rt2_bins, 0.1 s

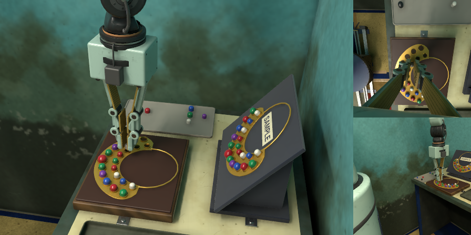R 722 282 65, 0 0 -100, 99 -13 0, 10. Camera 933 -467 639, -11 83 -55, 99 15 3

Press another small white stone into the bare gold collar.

0 128 128 125 128 128 128 255
